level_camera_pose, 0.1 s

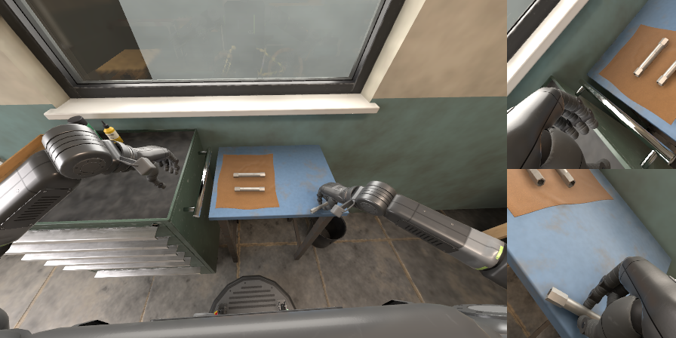R 268 584 324, 0 100 0, -41 0 91, 1, tips 15 35 124, 17 57 125, 6 44 64, -10 41 57, -22 41 52. L -251 392 307, 0 100 0, -28 0 -96, 40, tips 15 -19 124, 21 -74 125, 4 -74 125, -12 -75 122, -27 -77 109. Base. Head -3 49. Camera 599, 0 76 66, 100 0 0
R567646331500600500459500591001t500500500i500500500m500500500r500500500l500500500 L437598327500600500472500404040t500500500i500500500m500500500r500500500l500500500 B500500500 E500500

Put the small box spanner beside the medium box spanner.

R563640336500600500460500592000t502515495i502485494m500501499r499501499l500501499 Li500499500
